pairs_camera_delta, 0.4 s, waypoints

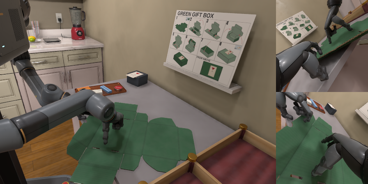R -114 176 752, -4 89 45, 31 -42 85, 72, tips 17 -14 121, 29 105 124, 6 44 78, -13 40 68. L -236 124 859, 43 80 42, -90 40 17, 27, tips 17 -16 108, 27 -77 109, 6 -44 75, -13 -40 67. Base. Camera 529, 4 -89 -45

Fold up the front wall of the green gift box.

R: position x=+0 y=+0 z=+0 grip=+24 thumb thumb_x=+0 thumb_y=-23 thumb_z=-14 index index_x=+3 index_y=+23 index_z=-16 middle middle_x=+0 middle_y=+83 middle_z=+31 ring ring_x=-7 ring_y=+85 ring_z=+39 | L: position x=+0 y=+0 z=+0 grip=-1 thumb thumb_x=+1 thumb_y=+0 thumb_z=+0 index index_x=+0 index_y=+0 index_z=+0 middle middle_x=+0 middle_y=+0 middle_z=+0 ring ring_x=+0 ring_y=+0 ring_z=+0 | base forward=+0 left=+0 turn_left=+0.0
